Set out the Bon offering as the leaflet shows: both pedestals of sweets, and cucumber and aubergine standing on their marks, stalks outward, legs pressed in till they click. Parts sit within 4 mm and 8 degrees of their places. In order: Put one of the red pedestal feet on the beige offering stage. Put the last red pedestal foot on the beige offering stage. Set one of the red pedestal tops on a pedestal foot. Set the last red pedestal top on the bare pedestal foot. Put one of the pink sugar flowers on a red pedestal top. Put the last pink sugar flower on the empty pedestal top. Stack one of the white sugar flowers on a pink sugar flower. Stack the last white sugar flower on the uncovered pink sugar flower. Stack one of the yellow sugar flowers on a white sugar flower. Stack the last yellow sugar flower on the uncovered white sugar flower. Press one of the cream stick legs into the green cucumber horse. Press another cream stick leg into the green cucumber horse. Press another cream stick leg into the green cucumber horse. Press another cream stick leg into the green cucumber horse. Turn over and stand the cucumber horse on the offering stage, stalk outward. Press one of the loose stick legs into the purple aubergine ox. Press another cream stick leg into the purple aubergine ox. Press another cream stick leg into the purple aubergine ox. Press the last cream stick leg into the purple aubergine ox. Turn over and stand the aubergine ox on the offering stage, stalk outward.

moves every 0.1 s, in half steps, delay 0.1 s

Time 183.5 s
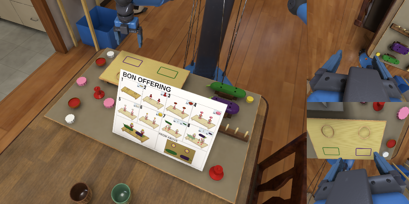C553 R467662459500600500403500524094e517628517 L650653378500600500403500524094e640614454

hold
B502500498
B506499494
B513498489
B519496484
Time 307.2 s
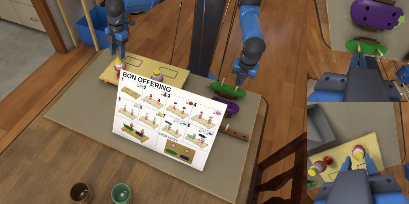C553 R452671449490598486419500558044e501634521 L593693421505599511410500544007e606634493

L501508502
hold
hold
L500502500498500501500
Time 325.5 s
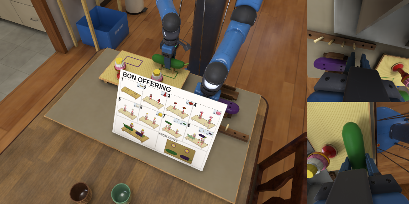C553 R514689453500600500544500590045e507634532 L544693386493600505409492540020e587628453

L505534488489506492500
L502522495
L502506499
hold
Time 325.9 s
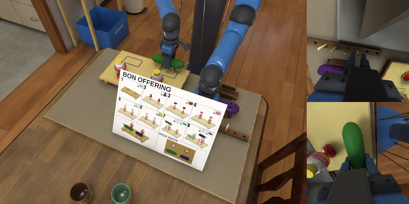C553 R514689453500600499544500590045e507634533 L545699383498600497410500544020e586627453

L501500502
hold
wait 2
R501512502
R502524503499500503500
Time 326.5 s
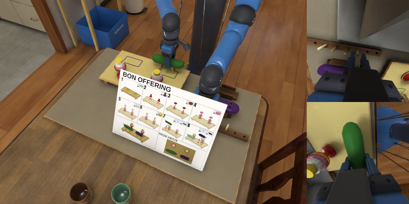C553 R514690453501600499544500590045e507634533 L545699383498600497410499544020e586627453

R502522503
R501516502
R500508500
hold
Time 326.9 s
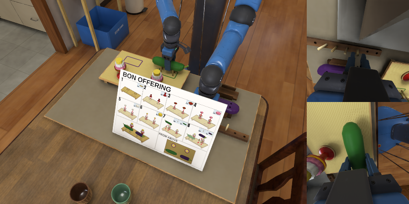C553 R515693453499600499544501590045e507634533 L545699383498600497410499544020e586627453

R500504500
hold
hold
R500502500
R500502500500500500519
R500500500
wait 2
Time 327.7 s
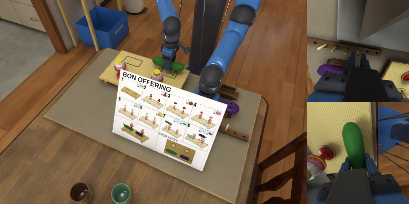C553 R515693453499600499544501590046e507634533 L545699383498600497410499544020e586627453

hold
hold
hold
hold
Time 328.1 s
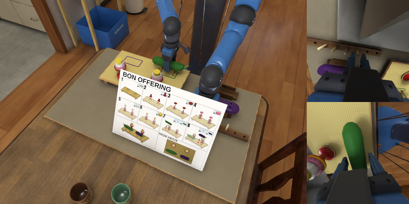C553 R515694453499600499544501590064e507634533 L545699383498600497410499544020e586627453

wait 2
R501478502 L500514500
R501454502 L500530500
R500434500 L500532500
R500432500 L500526500500500500480
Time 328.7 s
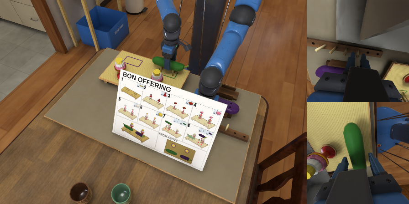C553 R515689453499600499544501590064e507634533 L545702383498600498410499544020e586627452

R500470500 L500514500
R500514500
R500522500
hold
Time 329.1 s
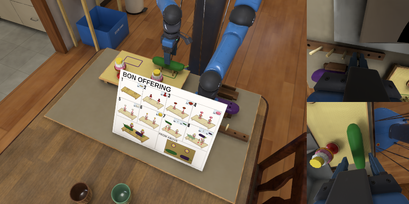C553 R515683453499600499544501590064e507634532 L545706383498600498410499544007e585627451

hold
hold
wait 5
L500478500
L501454502
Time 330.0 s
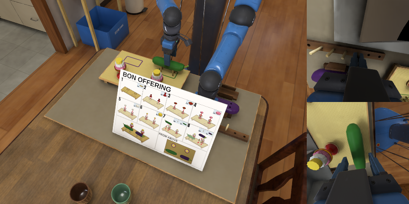C553 R515683453499600499544501590064e507634532 L545705383498600498410499544007e585627452

L512438514
L528434530
L547448547
L558466559499500498500
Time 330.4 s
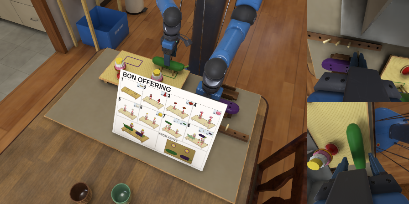C553 R515683453499600499544501590064e507634532 L549692388498600497410499544007e589629457

L563476563
L559480561
L546492545
L527504528
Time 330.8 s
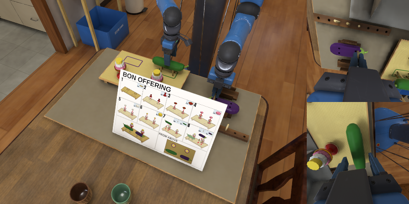C553 R515683453499600499544501590064e507634532 L563687401498600496410500544007e599633473

L512506514
L504502503
hold
hold
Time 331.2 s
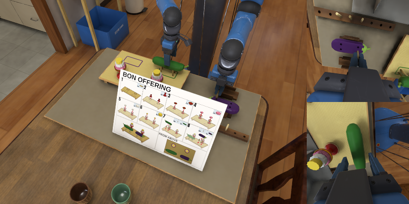C553 R515683453499600499544501590064e507634532 L565687403499600497410500544007e601634477

hold
L507504512495500503500
L513508523491500505500
L511516519494500506500
L505522509
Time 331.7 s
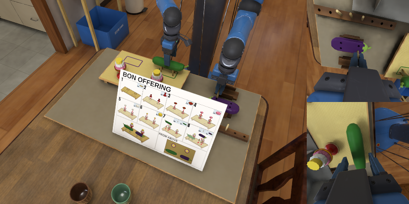C553 R515683453499600499544501590064e507634532 L566688405497600494410500544007e603634481

L501522502
L499518498
L498510497
hold
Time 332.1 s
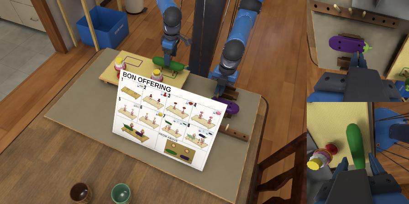C553 R515683453499600499544501590064e507634532 L567692406496600493410499544007e604634483

L500508500498500501500
hold
hold
L500494500
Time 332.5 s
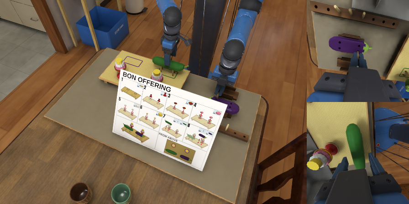C553 R515683453499600499544501590064e507634532 L567692406495600492410499544007e604634483

L500482500
L500474500
L501474502
L501484502
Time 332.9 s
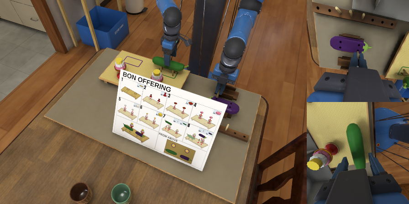C553 R515683453499600499544501590064e507634532 L567689406495600492410499544007e604634483

L501494502
hold
hold
hold
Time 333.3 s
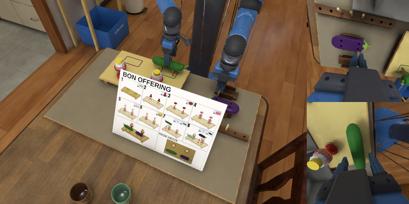C553 R515683453499600499544501590064e507634532 L567687407495600492410499544007e604634483

L497514499497500499500
L496528497
L497528499497498499500
L500518500
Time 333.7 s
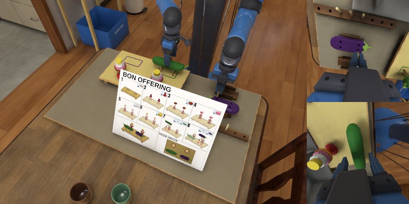C553 R515683453499600499544501590064e507634532 L567690406496600491410500544007e604634484

L500510500
hold
hold
hold
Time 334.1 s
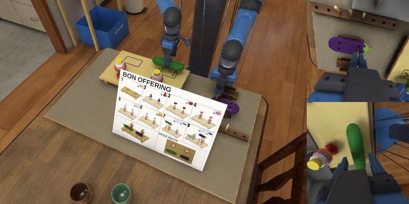C553 R515683453499600499544501590064e507634532 L567693406496599490410501543007e604634484

L501502502498500501500
L501504502497500502500
L501508502497500502500
L500512500
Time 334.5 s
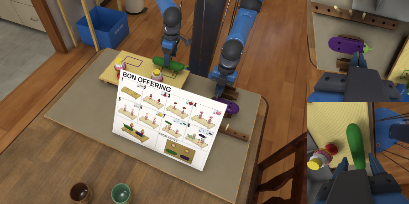C553 R515683453499600499544501590064e507634532 L567693406495599488410501543007e605634485

L500516500
L500518500
L500516500
hold
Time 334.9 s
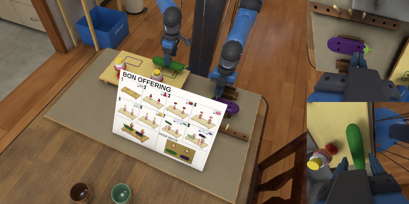C553 R515683453499600499544501590064e507634532 L567695406495599487410501543007e605634485

hold
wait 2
L500504500
L500502500500502500513
hold
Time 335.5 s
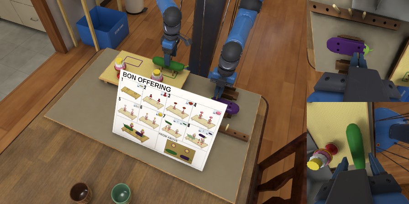C553 R515683453499600499544501590064e507634532 L567696406495599488410501543007e605634485

L500502500500500500500
hold
L500500500
hold
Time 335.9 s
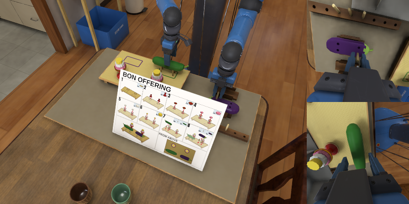C553 R515683453499600499544501590064e507634532 L567696406495599487410501544020e605634485

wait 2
L501476502
L503454501
L506448483502500499500
L510456457505500497500
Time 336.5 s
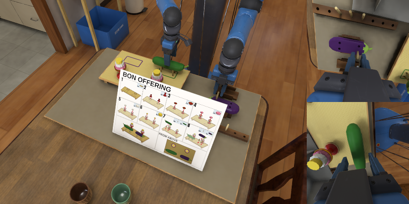C553 R515683453499600499544501590064e507634532 L567691406495599487410501544020e605634486

L510486432508500498500
L511518418510500497500
L513530413509500495500
R500500500 L515528412507500496500
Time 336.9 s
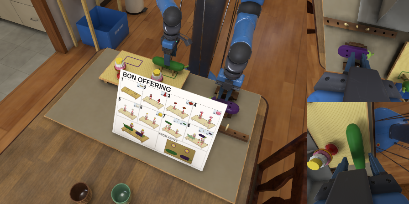C553 R515683453499600499544501590064e507634533 L569688393496600493410500544020e600633472

L514526414507500496500
L511526421507500496500
L508528445
L504528470502500499500
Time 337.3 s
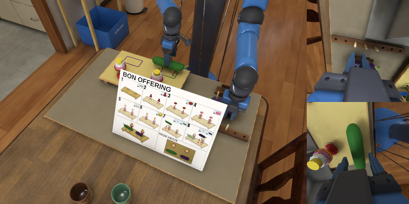C553 R515683453499600499544501590064e507634533 L572695372500600500410500544020e594627448

L501518490
hold
L501500502
L500500500
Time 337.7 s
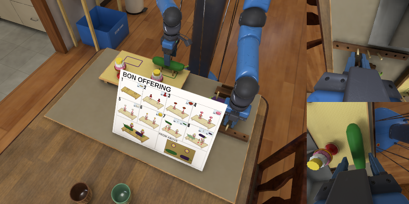C553 R515683453499600499544501590064e507634533 L573699370500600500410500544020e594626446

hold
hold
L500514500
L500528500
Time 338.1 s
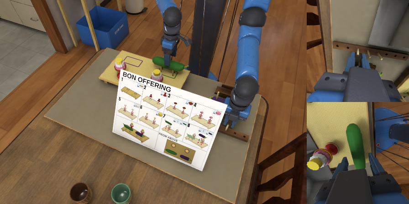C553 R515683453499600499544501590064e507634533 L572699370500600500410500544020e594626446

L501532502
L501526502
L498516501
L498504501
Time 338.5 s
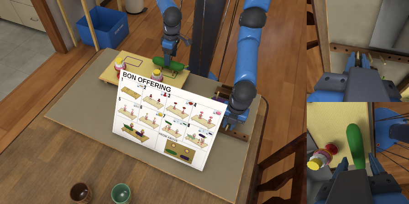C553 R515683453499600499544501590064e507634533 L573705370500600500410500544020e593625445

hold
L501500502500500500480
hold
hold
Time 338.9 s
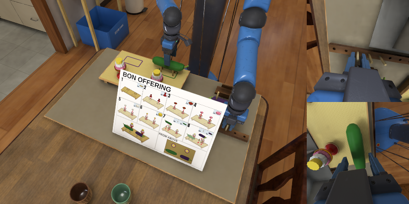C553 R515683453499600499544501590064e507634533 L572706370500600500410500544020e593625444

hold
L500498500
hold
hold
hold
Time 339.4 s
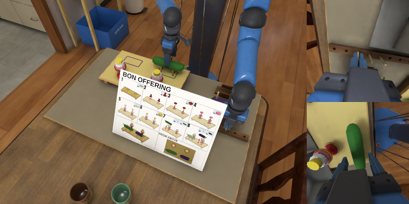C553 R515683453499600499544501590064e507634533 L572706370500600500410500544007e593625445

L500478500
L501454502
L506436515
L511428533498500501500
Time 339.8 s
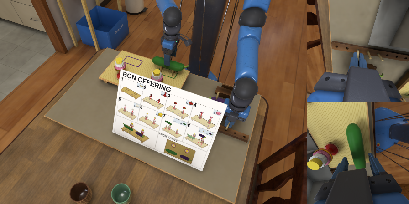C553 R515683453499600499544501590064e507634533 L573697371500600500410500544007e594627448

L517436555
L521450571498500501500
L524458576496500500500
L525462578496500500500
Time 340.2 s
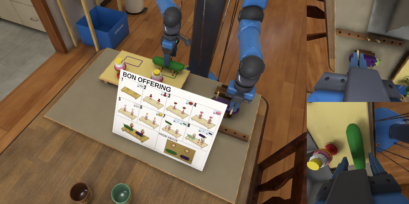C553 R515683453499600499544501590064e507634533 L577686383499600497410500544007e598631460

L524480576497500502500
L522502568497500502500
L515522542
L506532519
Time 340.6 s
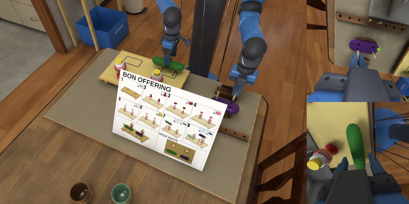C553 R515683453499600499544501590064e507634533 L582684399498600494410501544007e603634480

L502524503
L500508500
hold
L500498500498500501500
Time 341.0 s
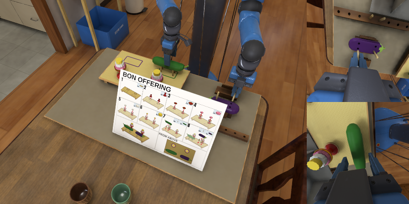C553 R515683453499600499544501590064e507634533 L582687399498600494410501544007e603634480

hold
hold
hold
hold
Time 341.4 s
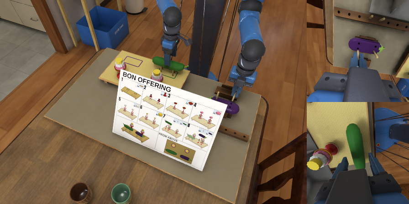C553 R515683453499600499544501590064e507634533 L582687399497600493410501544007e603634481

L500516500
L501532502499500503500
L500530500
L500520500
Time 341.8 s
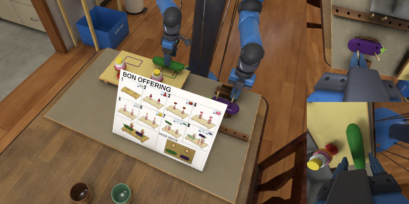C553 R515683453499600499544501590064e507634533 L582692399496600493410500544007e603634481

L500510500
hold
hold
L500502500498500501500
L500506500497500502500
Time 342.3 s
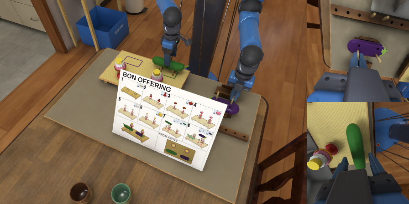C553 R515683453499600499544501590064e507634533 L582693399496600493410500544007e603634481

L500510500495500503500
L500514500
L499516498
L499518498
